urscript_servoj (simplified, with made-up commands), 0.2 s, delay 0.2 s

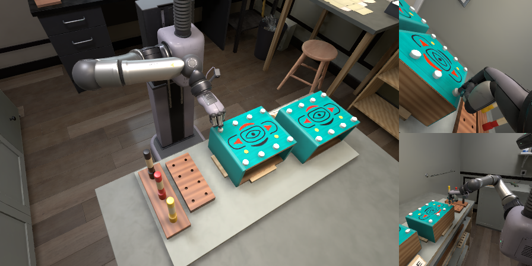R joints 132 57 74 132 -113 -72 83, 465 -83 168, 31 9 -95, 95 -1 31, 0, tips 18 37 67, 14 41 105, 5 37 62, -9 34 55. Torso joints 708. Base. Camera 800 -374 708, -50 33 -80, 49 87 4
servoj([2.2966, 0.9983, 1.2994, 2.3116, -1.9800, -1.2608, 1.4414])
rq_move(255)
set_thumb([0.018, 0.037, 0.067])
set_index([0.014, 0.041, 0.105])
set_middle([0.005, 0.037, 0.062])
set_ring([-0.009, 0.034, 0.055])
set_torso([0.708])
set_base([0.000, 0.000, 0.0000])

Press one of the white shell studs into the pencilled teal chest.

servoj([2.2533, 1.0093, 1.2536, 2.3465, -2.0684, -1.2348, 1.4919])
set_thumb([0.019, 0.037, 0.067])
set_index([0.014, 0.040, 0.105])
set_ring([-0.008, 0.034, 0.056])
